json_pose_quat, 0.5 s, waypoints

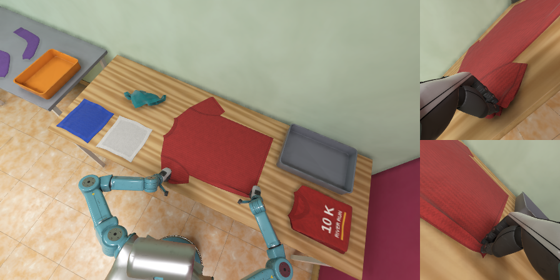R 621 -252 19, -1 0 -100, 100 3 -1, 0, tips 15 37 126, 22 49 125, 5 50 125. L 479 252 20, -1 0 -100, -100 -3 1, 0, tips 16 -38 125, 22 -51 126, 5 -46 124. Base. Camera 230 -47 1296, 43 13 -90, 44 -90 8
{"right": {"position": [0.621, -0.252, 0.019], "rotation": [0.001, -0.697, -0.717, 0.003], "gripper": 0.000, "thumb": [0.015, 0.037, 0.126], "index": [0.022, 0.049, 0.125], "middle": [0.005, 0.050, 0.125]}, "left": {"position": [0.479, 0.252, 0.020], "rotation": [0.002, 0.717, -0.697, -0.003], "gripper": 0.000, "thumb": [0.016, -0.038, 0.125], "index": [0.022, -0.051, 0.126], "middle": [0.005, -0.046, 0.124]}, "base": [0.000, 0.000, 0.000]}

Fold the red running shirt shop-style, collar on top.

{"right": {"position": [0.609, -0.253, 0.039], "rotation": [0.001, -0.697, -0.717, 0.002], "thumb": [0.019, 0.072, 0.110], "index": [0.018, 0.029, 0.116], "middle": [0.005, 0.041, 0.120]}, "left": {"position": [0.471, 0.252, 0.048], "thumb": [0.018, -0.068, 0.111], "index": [0.019, -0.029, 0.115], "middle": [0.005, -0.039, 0.120]}}
